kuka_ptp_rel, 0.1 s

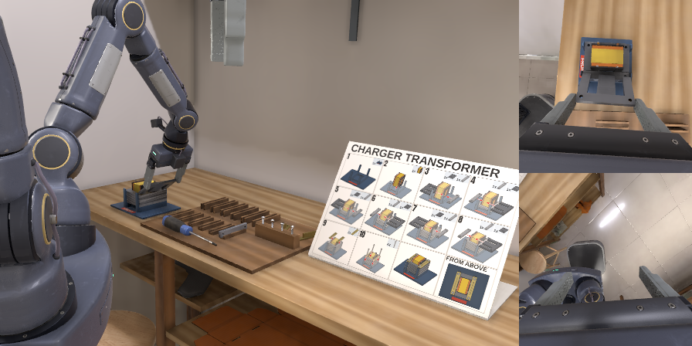R joints -92 14 -98 69 -6 111 -9, 346 -279 481, 0 0 -100, 0 -100 0, 110. L joints 5 23 -42 108 -37 43 109, 287 540 105, -24 36 -90, 83 55 0, 96. Torso joints 525. Base. Camera 260 -889 493, 20 95 -25, 98 -20 3

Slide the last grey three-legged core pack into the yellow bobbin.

L: PTP_REL {A1 0.58, A2 0.28, A3 0.14, A4 -0.52, A5 0.82, A6 0.31, A7 -0.09}
L: GRIP(85.7)
